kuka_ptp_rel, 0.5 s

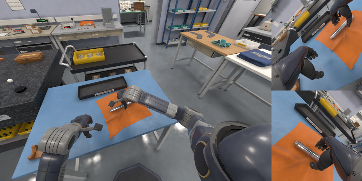R joints 32 50 -75 102 25 -79 42, 513 -53 845, 5 2 -100, 97 25 5, 59, tips 15 9 124, 21 84 126, 4 83 126, -12 85 121, -28 86 109. L joints 56 17 -76 134 1 -101 25, 385 145 869, 3 0 -100, -100 1 -3, 59, tips 15 -10 125, 21 -84 126, 4 -84 125, -12 -85 122, -27 -86 109. Torso joints 516. Base. Camera 110 -23 1378, 67 -20 -72, -29 -96 0

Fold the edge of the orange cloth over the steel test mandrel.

R: PTP_REL {A1 24.87, A2 -4.36, A3 -8.39, A4 12.70, A5 5.26, A6 1.35, A7 -11.87}
R: GRIP(59.7)
L: PTP_REL {A1 -20.19, A2 2.04, A3 -0.16, A4 -6.53, A5 -11.18, A6 -3.13, A7 18.72}
L: GRIP(59.5)
